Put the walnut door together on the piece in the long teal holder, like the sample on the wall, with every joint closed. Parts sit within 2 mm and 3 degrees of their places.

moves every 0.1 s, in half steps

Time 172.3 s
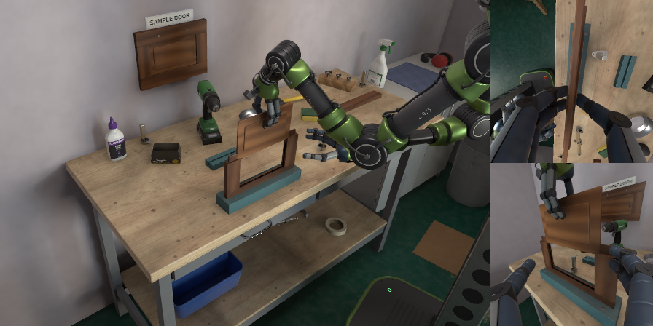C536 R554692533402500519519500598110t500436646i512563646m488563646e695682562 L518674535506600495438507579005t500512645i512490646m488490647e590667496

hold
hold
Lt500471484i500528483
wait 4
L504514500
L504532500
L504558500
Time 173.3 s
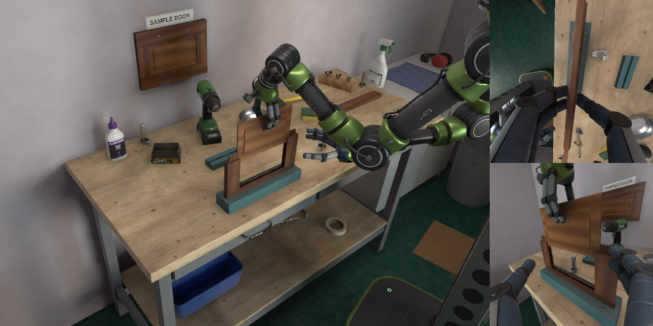C536 R554692533402500519519500598110t500436646i512563646m488563646e695682562 L518677535506600495438507578005t500512645i512490646m488490647e591668495

L504570499500500500500
L504580499
L504582499
L504576500
L504568500
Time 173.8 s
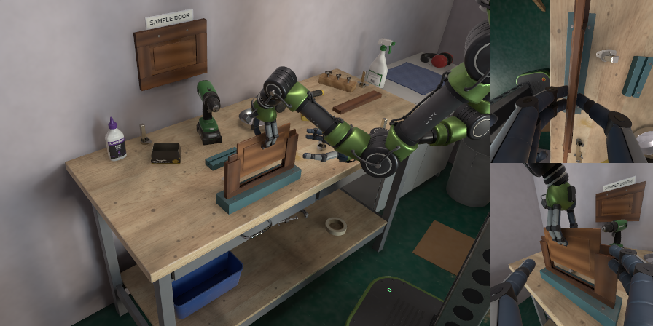C536 R554692533402500519519500598110t500436646i512563646m488563646e695682562 L518693535507600495439508578005t500512645i512490646m488490647e598672492

L504554500
L503542501
L503532501
L503524501
L504516500
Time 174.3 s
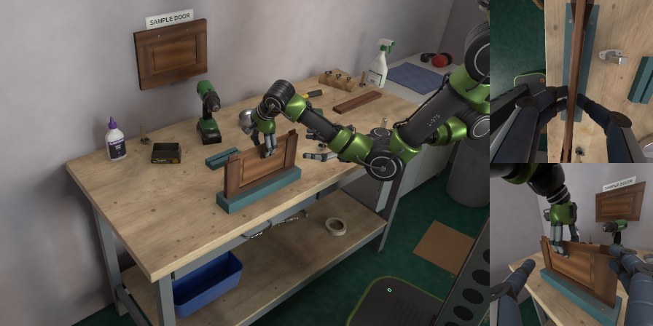C536 R554692533402500519519500598110t500436646i512563646m488563646e695682562 L518703535506600495438508578005t500513645i512490646m488490647e601673491

L504510500
hold
hold
hold
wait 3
R509506529494500496500t500508500i500491500m500491500 Lt500485493i500515492m500516493
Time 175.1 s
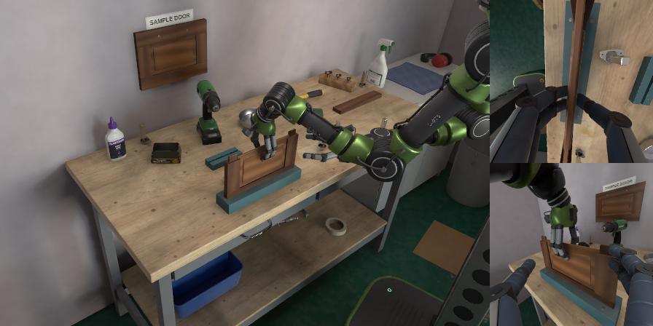C536 R554692533402500519519500598110t500436646i512563646m488563646e695682562 L518705535506600495438508578005t500513645i512490646m488490647e601674491

R515512561490502491500t500512500i500487500m500487500 L502494499t500499500i500501500m500501500
R523522603483506483500t500511500i500488500m500488500 L503490501t500501500i500499500m500499500
R532526629478508476500t500504501i500496501m500496501 L503484501t500502500i500497500m500497500
R536528647476512471500t500516500i500487501m500487501 L504476500t500503499i500497499m500497499
R539530654475516469500t500503500i500497500m500497500 L504464500t500507500i500492500m500489499
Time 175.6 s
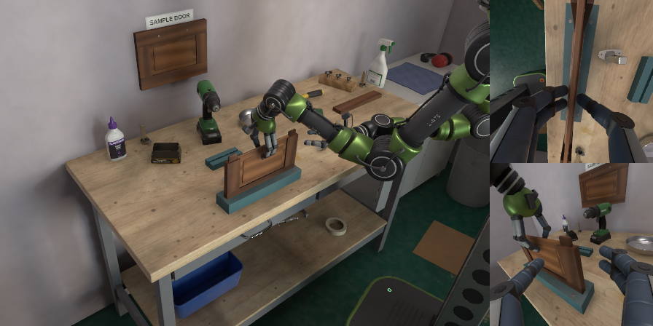C536 R559698557404517522524510597076t500454646i512546647m488546647e702682564 L518702535506600495438507578013t500517645i512487646m488487647e601674491

R537528655474520467500t500513499i500489500m500489500 L504446499t500513500i500487500m500486499
R537526653472524468500t500495499i500504499m500504499 L502428499t500509501
R537522653472530466500 L502420499t500505500m500494500
R539522654470534467500 L502426499
R544518655468538468500i500503500m500503500 L502448499
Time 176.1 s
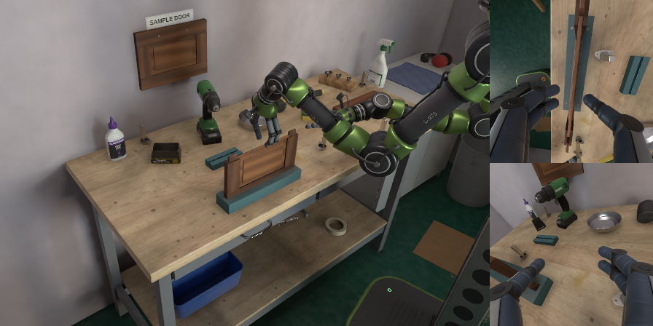C536 R566703586415542531543520588080t500451645i512548646m488548646e705682563 L518689535506600496438507578035t500527645i512475646m488474647e597671493

R546516654468540468500 L504472499
R549512653466544468500
R551508652464546469500
R557506650463550472500
R562504647464554473500
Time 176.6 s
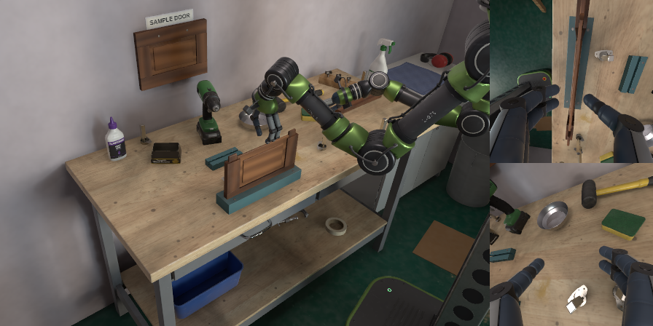C536 R578707622442571540575528560082t500450645i512549646m488549647e699682566 L518686535506600495439507578036t500527645i512474646m488474647e595671493

R568504645464558475500
R572504644463560476500
R577502642461564479500
R581502640460568481500
R584504637459572484500
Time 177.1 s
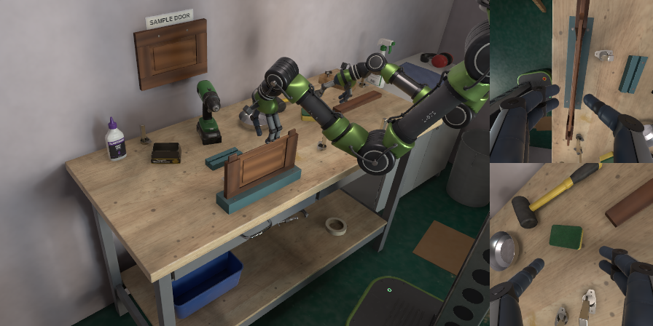C536 R595709653472589535596525513082t500450645i512549647m488549647e690681576 L518686535506600495439508578036t500527645i512474646m488474647e595671493

R588504635460574486500
R593506633458578486500
R597508632459582488500
R602512628460584490500
R602518621463584493500
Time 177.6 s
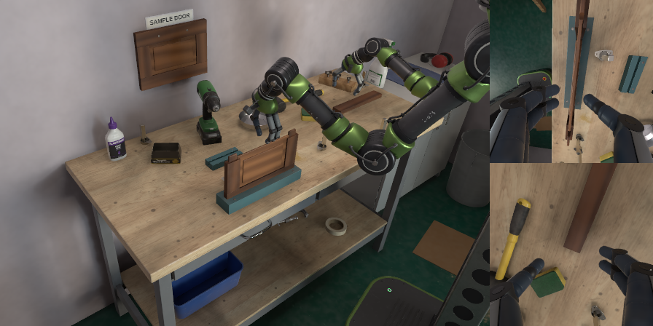C536 R616712681496599514587511451082t500450645i512549647m488549647e683675592 L518686535506600495438508578036t500527645i512474646m488474647e595671493

R592528603468576495500 L502498499
R577536581475564497500
R550538551485542500500
R528536528493524498500
R513524510
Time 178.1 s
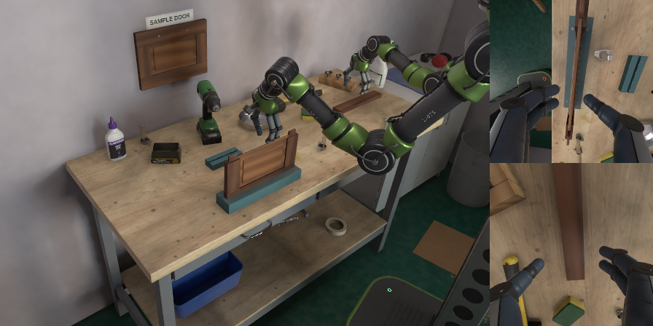C536 R629720694500600499563500422082t500450645i512549647m488549647e681670605 L518686535506600495438508578036t500527645i512474646m488474647e595671493

hold
hold
hold
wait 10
R501498497
R500498496 L501500497
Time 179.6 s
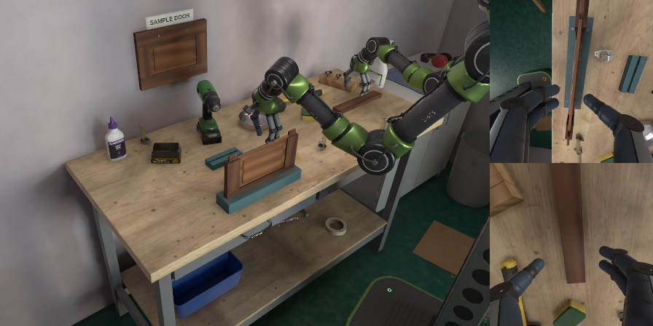C536 R629721695500600500563500422082t500450645i512549647m488549647e681670605 L518686535506600495438508578036t500527645i512474646m488474647e595671493

L500500496
hold
hold
hold
R503518497t500505500i500496500m500496500
R507540497t500506500i500495500m500495500
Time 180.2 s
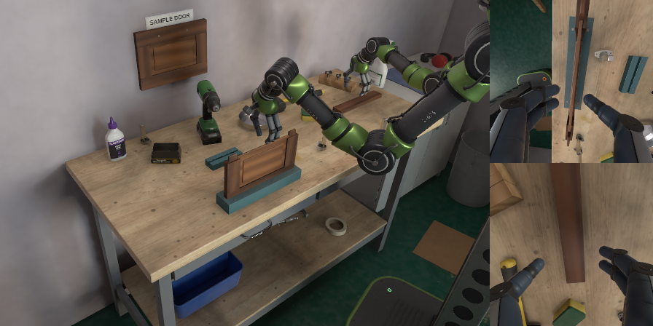C536 R629721694500600500563500422080t500451645i512549647m488549647e681670605 L518686535506600495438508578036t500527645i512474646m488474647e595671493

R509562496i500495500m500495500
R507570497501500502500t500506500i500495500m500495500
R504566499i500495500m500495500
R501554497t500504500i500497500m500497500
R499538498t500512499i500491500m500491500
